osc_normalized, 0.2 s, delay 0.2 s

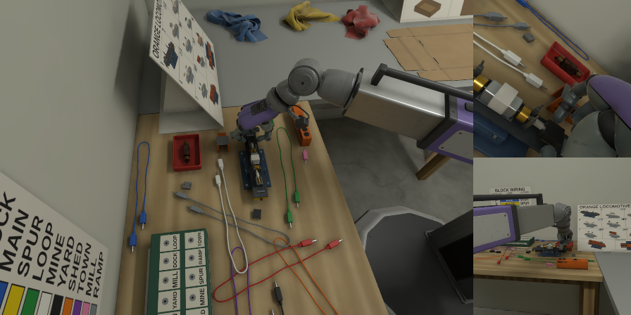R 698 -311 36, 0 0 -100, 100 -7 0, 11, tips 17 25 104, 19 69 105, 7 33 76, -8 28 69, -18 30 61. Base. Camera 804 128 625, -8 -55 -83, -99 14 0

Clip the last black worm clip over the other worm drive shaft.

[0.009, 0.233, 0.059, -0.093, 0.014, -0.058, 0.74, 0.000, 0.000, 0.000, 0.000, 0.000, 0.000, 0.002, 0.001, 0.011, -0.003, 0.003, 0.023, -0.001, 0.008, 0.015, 0.000, 0.000, 0.000]
